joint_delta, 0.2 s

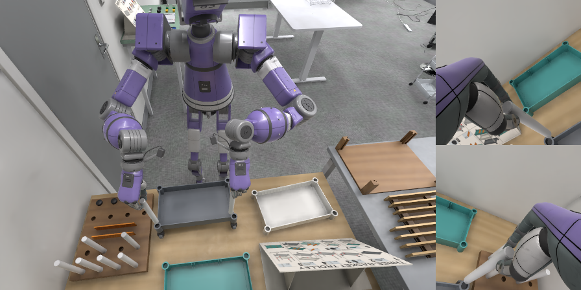R joints 66 31 -43 95 28 -87 45, 585 -165 317, 0 0 -100, 99 -12 0, 6, tips 16 31 124, 17 59 125, 6 45 62, -10 43 55. L joints 73 41 -60 110 35 -87 63, 528 142 317, 0 0 -100, -99 -11 0, 5, tips 15 -32 124, 15 -60 125, 7 -45 63, -10 -43 55. Torso joints 498. Base. Camera 872 105 989, -63 -3 -77, -5 100 0

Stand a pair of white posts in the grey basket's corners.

R467498493492468519527494t502515495i502486495m500500500r500499500 L463508492495462522527495t501484495i502514495m500500500r500501500 B500500500
